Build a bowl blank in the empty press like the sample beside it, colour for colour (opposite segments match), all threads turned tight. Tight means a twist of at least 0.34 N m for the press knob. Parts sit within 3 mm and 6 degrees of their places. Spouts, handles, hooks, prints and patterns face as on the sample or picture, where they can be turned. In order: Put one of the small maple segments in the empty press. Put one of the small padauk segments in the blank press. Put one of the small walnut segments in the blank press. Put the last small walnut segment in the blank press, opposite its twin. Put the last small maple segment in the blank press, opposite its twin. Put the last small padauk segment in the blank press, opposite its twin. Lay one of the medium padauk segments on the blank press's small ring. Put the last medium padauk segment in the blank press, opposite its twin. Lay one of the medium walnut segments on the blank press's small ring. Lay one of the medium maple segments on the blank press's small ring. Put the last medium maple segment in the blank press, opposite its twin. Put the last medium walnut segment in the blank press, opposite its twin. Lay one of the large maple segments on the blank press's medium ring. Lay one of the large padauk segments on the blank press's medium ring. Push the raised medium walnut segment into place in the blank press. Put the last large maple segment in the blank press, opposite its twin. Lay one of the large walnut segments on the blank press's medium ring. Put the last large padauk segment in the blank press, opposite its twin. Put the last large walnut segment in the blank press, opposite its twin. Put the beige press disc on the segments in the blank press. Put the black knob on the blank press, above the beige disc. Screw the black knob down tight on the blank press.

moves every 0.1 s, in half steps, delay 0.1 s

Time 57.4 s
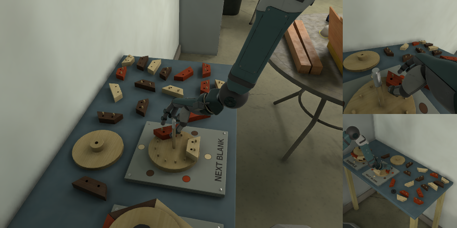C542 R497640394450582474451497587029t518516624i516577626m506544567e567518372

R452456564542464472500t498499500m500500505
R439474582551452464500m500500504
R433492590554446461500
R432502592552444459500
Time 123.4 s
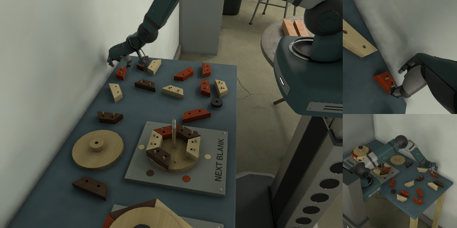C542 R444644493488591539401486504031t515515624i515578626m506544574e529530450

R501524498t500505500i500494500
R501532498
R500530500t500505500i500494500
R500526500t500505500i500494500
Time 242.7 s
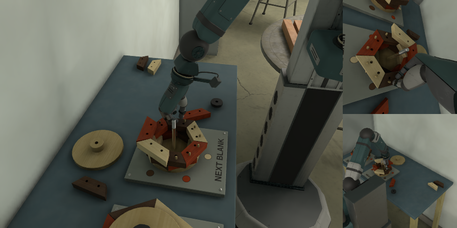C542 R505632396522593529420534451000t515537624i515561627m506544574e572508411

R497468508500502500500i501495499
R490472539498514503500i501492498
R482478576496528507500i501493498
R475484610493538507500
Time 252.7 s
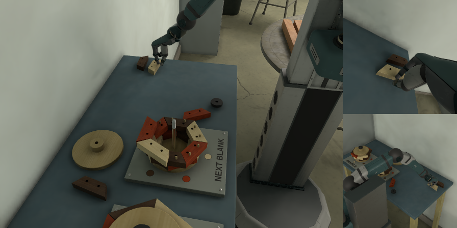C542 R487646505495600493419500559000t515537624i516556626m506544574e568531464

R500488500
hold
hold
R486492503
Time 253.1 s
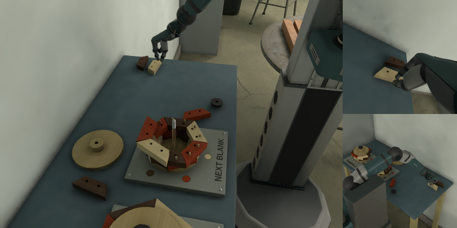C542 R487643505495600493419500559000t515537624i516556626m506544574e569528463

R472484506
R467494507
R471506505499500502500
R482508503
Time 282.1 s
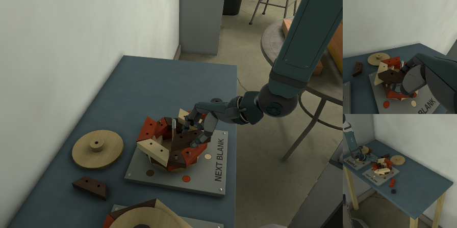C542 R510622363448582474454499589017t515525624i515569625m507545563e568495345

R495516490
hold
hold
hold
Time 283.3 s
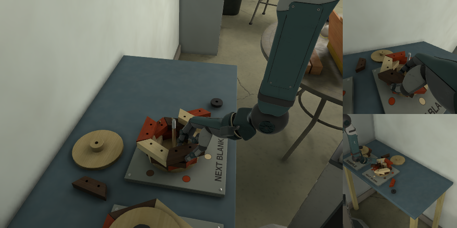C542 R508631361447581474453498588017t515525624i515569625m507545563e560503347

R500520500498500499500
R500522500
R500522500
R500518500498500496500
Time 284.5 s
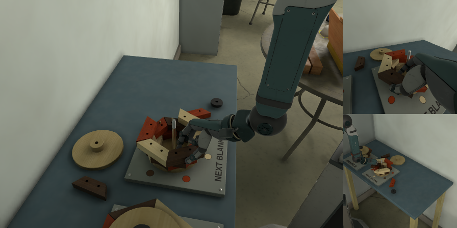C542 R508632362448581473453499589022t517521625i515571625m507545563e558505348

R506456525502504497500t499494500i500505500m500500506
R511450554504506493500t499497500m500500506
R516462586508510488500m499500506
R521480613508512484500
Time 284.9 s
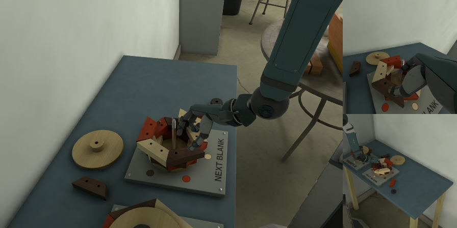C542 R509624369449583477456499590030t516516625i515577625m507544570e566497347

R524496627509512482500m500500503
R526508630509512482500
R529522630507510481500m500500501
R527532629507508481500t500499500i500502500
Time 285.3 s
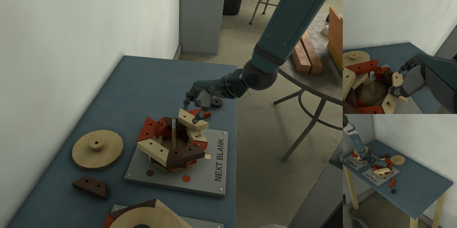C542 R514624394459590486464498593030t516516625i515577625m506544574e573496355

R525546620506506483500
R524558608505504484500
R520566581503504488500
R515566555
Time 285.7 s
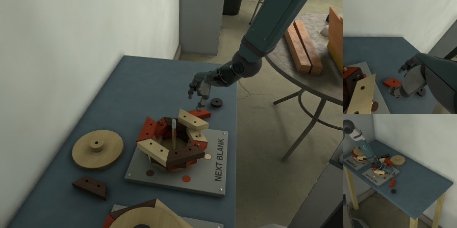C542 R519634417469595490467500594031t516515625i515579625m506544574e573504368

R511552528502502497500
R506534513
R502516504
hold
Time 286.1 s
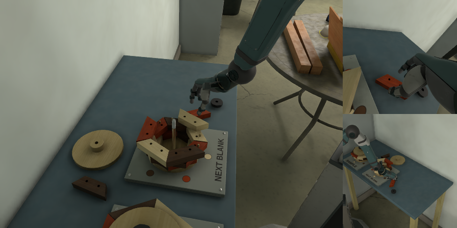C542 R521643423471595490468500595032t516515625i515579625m506544574e571513375

hold
hold
R502512501
R502526501t500506500i500495500
R501532498
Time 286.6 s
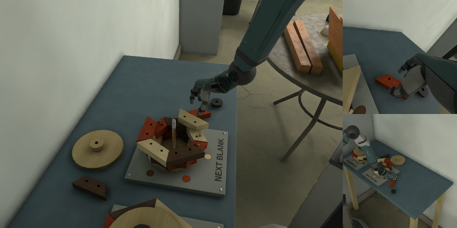C542 R521644423471595491468500595032t516515625i515579625m506544574e570514376

R500530500499502502500i500495500
R500526500t500505500i500495500
R500520500500500500500t499504500i499495500
Rt499504500i499495500
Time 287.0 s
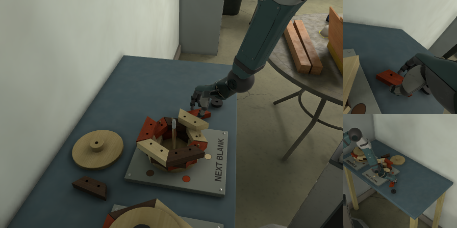C542 R521650423471595490469500595023t516520625i516574625m506544574e568519378

Rt500505500i500499500
Rt500503499i500497499
R500502500t500502499m500500498
R500502500502492494500
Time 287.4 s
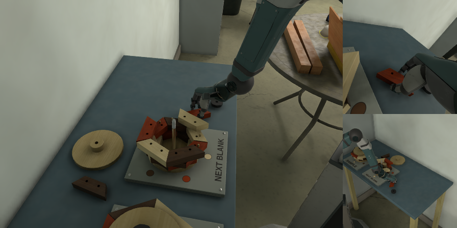C542 R521652423471595490469500595019t515524625i515571625m506544574e568520379

R498500499506482487500m500500497
R496498500512466477500
R492498497518452469500
R492500497523442465500
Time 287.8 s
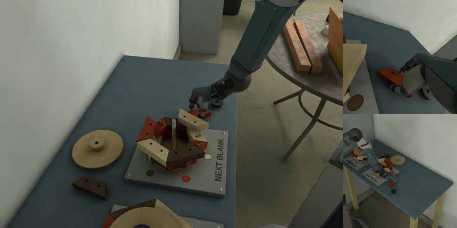C542 R521652423481598492457499590019t516523624i515570625m506544571e567520378

R493500496527438465500
R494500494531440470500
R494500491531444474500
R497500493526458481500
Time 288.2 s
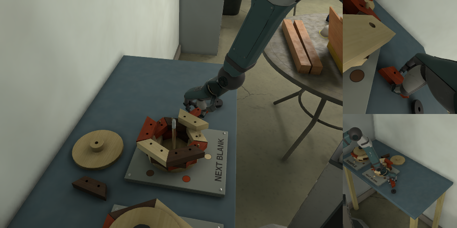C542 R521652423508599511420499560019t516523624i515570625m506544571e566519376

R498500496516472489500
R499500497509486494500
hold
hold
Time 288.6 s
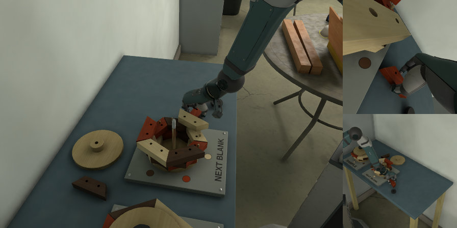C542 R520652422513596524411501545019t515523624i515570625m506544571e565519375

Rt499505499i501495499
Rt500513497i502487497m500500499
Rt501522494i503479494m500500497
R500498500t502526492i503475492
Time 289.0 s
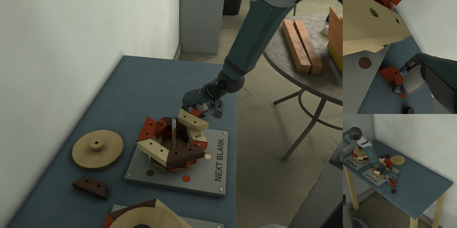C542 R520652422512596524411501545017t515524624i515569625m506544570e565519375

R500486500i504476492m500500497
R500468500m500500497
R501436498m500500497
R501406491t503525492m500500497
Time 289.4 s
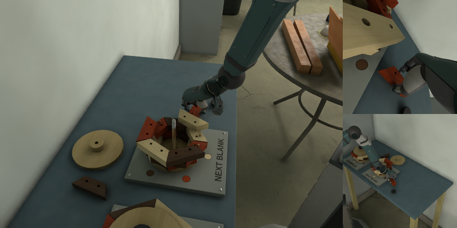C542 R520648422512596524411500545016t514525624i516569625m506544566e566517374

R500390462500494500500
R502392430500488500500
R503416398501482498500t504525492m500501499
R506442376501478498500
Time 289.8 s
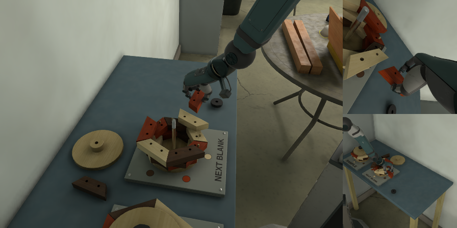C542 R520626413511596525408500540016t514525624i517569625m506544563e574500363

R506470364501474498500
R503490365500474500500
R502508381500476500500
R501520406498480499500
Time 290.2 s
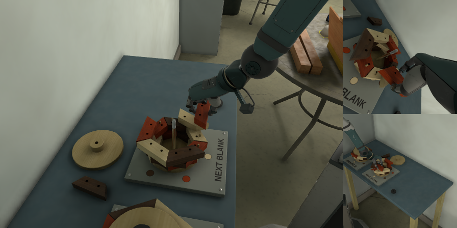C542 R522620386506596528403500523017t515525624i517569625m506545563e579490348

R501526439498486499500
R498524466498492499500
R498514485
R499506494
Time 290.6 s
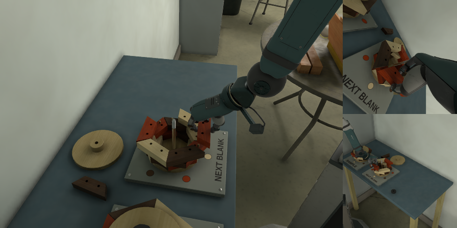C542 R522625375505596528401501514017t515525624i517569625m506545563e575490345

Rt505525492
hold
hold
R497508501496506502500
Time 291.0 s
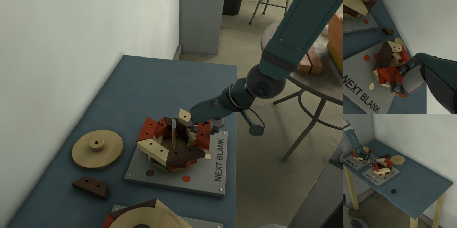C542 R522625375505596528401501514017t517525624i517569625m506545563e575491345

R496516502492510502500
R493520503492508502500
R492516502497504501500
R494514501
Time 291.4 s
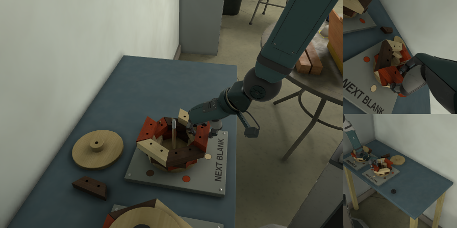C542 R521629375505597524402500519017t517525624i517569625m506545563e572493346

R497512501
R497512501
R500514500
R500520500
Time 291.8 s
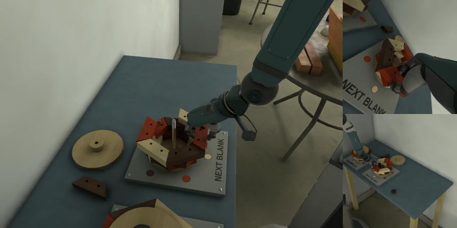C542 R520631375505597524402500519017t516525624i517569625m506545563e570495348

R500524500498500499500
R500522500
R500520500t502525492
hold
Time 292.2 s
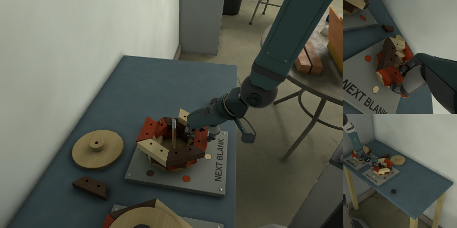C542 R520633375505597524402500519017t515524624i516568624m506545563e568497349

hold
R501506498499500497500t502520495i502482495
R501498498t501507499i501494499
R501498498t500499500i500501500
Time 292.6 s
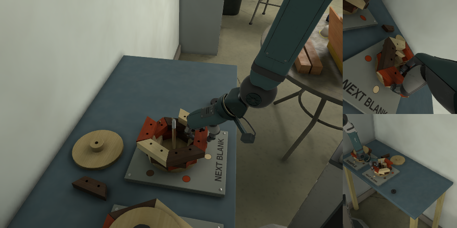C542 R520633375505597524402501519017t515524624i516568625m506545563e568497349

R501494498t500497500i500503500
R501484498t500495500i500504500
R497470498500498500500t500492500i499507500m500499505
R475456491506488499500t500494500i499507500m500498507
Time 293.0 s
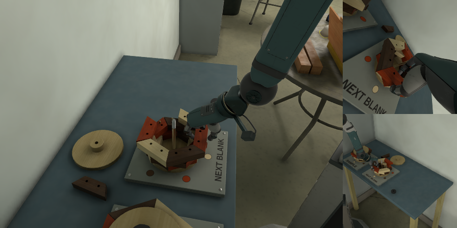C542 R520631375506597523402501519024t515520624i516573625m506545563e569495348

R447450478512474500500t500495500i499506500m500498507
R413462466521460501500t501496500i500505500m500500506
R389480455525452502500m500501504
R378498449528448501500m500501503
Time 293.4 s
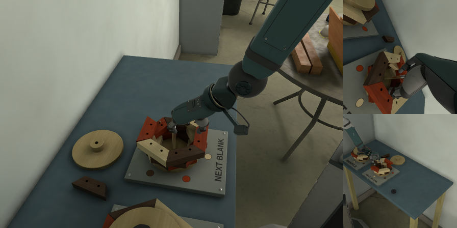C542 R507622371500594534400500498034t515513624i515581625m506543572e572492342

R375506447529450502500t500499500
R377514448530452505500
R378520446532454506500
R380530447531456508500
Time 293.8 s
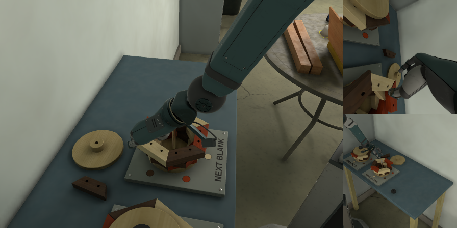C542 R481623362483585551407503464036t515512624i515582625m506544574e561499338

R381538448531458508500
R386550451529462507500
R398560456526468507500
R423568465519476507500
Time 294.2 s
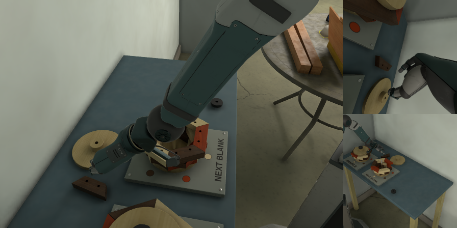C542 R456631353464572560421511440036t515512624i515582625m506544574e547513333

R450568475513484506500
R476552485508492503500
R491534492503496502500
R498518496
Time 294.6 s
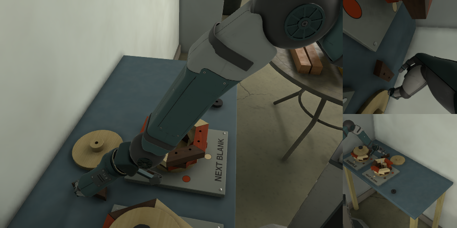C542 R446642349457565562427514434036t515512624i515582625m506544574e538528331

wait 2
R501500498
R501502498
R498512499498500499500
R497524501t500505500i500495500
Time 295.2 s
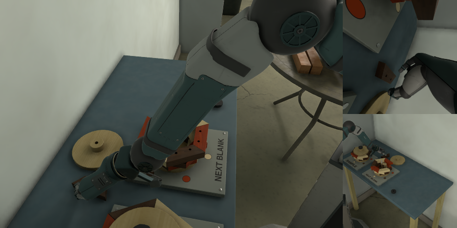C542 R446644349456565562427514433036t515512624i515582625m506544574e537530331

R499532502498502499500
R500532500t500505500i500495500
R501526498t500504500i500496500
R501518498t500504500i500496500
